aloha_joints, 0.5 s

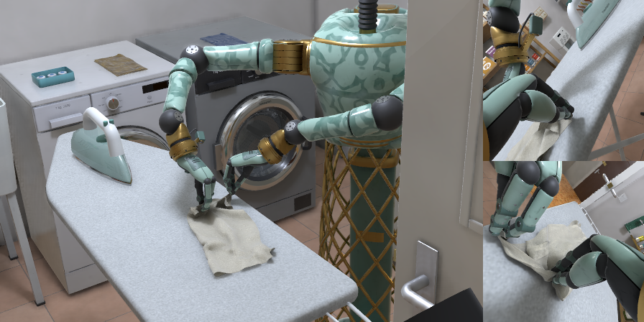R joints 105 83 52 94 -49 -40 -73, 379 -312 910, 11 1 -99, 54 84 7, 0, tips 10 33 105, 18 40 105, 3 45 106. L joints 77 -23 70 75 31 33 -114, 289 -272 910, 9 -29 -95, -34 89 -31, 0, tips 9 -41 103, 16 -43 106, 4 -42 107. Torso joints 729. Camera 1613 223 1642, -85 -30 -42, -31 95 -6
[1.341, -0.403, 1.228, 1.305, 0.533, 0.576, -1.988, 0.00, 0.009, -0.041, 0.103, 0.016, -0.043, 0.106, 0.004, -0.042, 0.107, 1.840, 1.444, 0.899, 1.645, -0.858, -0.705, -1.281, 0.00, 0.010, 0.033, 0.105, 0.018, 0.040, 0.105, 0.003, 0.045, 0.106, 0.729]

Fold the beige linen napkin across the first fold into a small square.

[1.228, -0.401, 1.275, 1.261, 0.499, 0.596, -2.092, 0.00, 0.015, -0.054, 0.098, 0.017, -0.031, 0.101, 0.004, -0.033, 0.103, 1.801, 1.403, 0.886, 1.569, -0.803, -0.736, -1.324, 0.35, 0.013, 0.019, 0.105, 0.018, 0.060, 0.106, 0.003, 0.060, 0.105, 0.729]
